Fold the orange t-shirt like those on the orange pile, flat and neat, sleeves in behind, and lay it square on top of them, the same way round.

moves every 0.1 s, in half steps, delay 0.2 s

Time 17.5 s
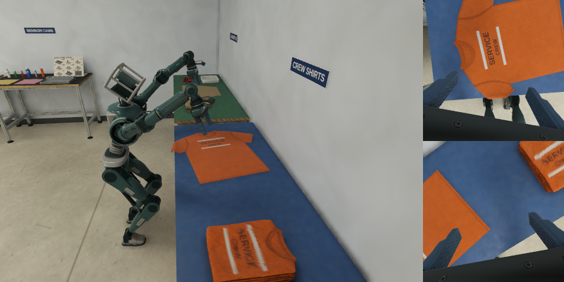C528 R497632535537593492479500402110e417626540 L476620689527596496487500401110e407611720

R500474500e497468489 L500474500e501466514
Le501482511
hold
hold
hold
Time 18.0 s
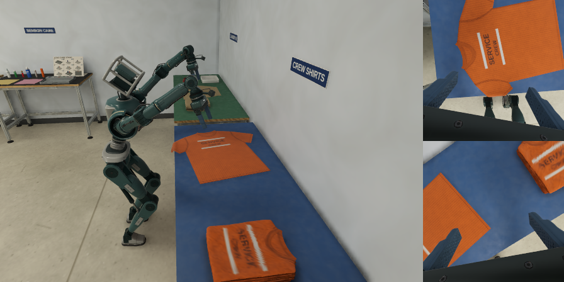C528 R497624535537593492479500402110e416617538 L476612689527596497487500401110e407602722

hold
R502520507501506501497 L496524504499488501497
R505544515504514504494 L493550510497474503494
R507556517503516505500 L492562517496468504500
R507552517504516504496 L491560516495468503496
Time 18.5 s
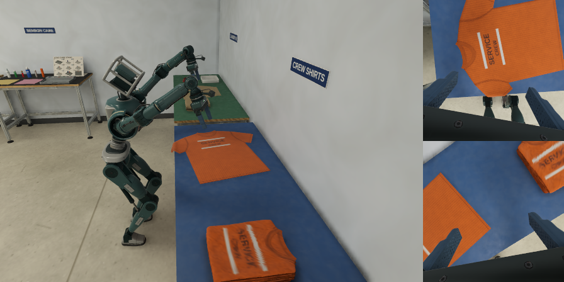C528 R497625536536593492477501403107e416618538 L475613689527596497490500400107e407603724

R504552517504516504500 L489560515495468503500
R504552517504516504497 L491558513496468504497
R505554518504516504500 L492558515496470504500
R505554518506516505497 L492560515496470504497
R505552518506516505500 L491560516495468503500e492514527
